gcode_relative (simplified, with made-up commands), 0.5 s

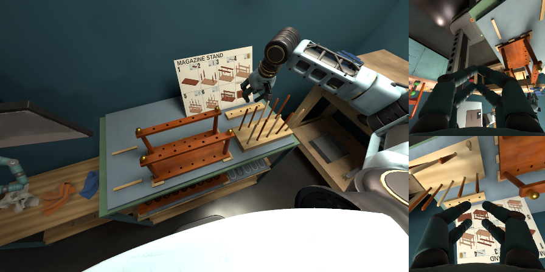R 511 -327 1060, 26 -2 -97, 19 98 3, 18, tips 19 -17 131, 19 17 131, -19 16 131, -19 -17 131. L 346 382 1104, -30 -53 -79, 87 -50 0, 0, tips 19 8 130, 19 -5 131, -19 -7 130, -19 6 131. Base. Head -16 57. Camera 120 -19 1473, 53 -15 -84, -28 -96 0

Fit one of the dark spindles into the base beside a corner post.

T1 G91 G1 X1.2 Y0.9 Z-38.6 A0.0 B0.0 C0.0 S17.9
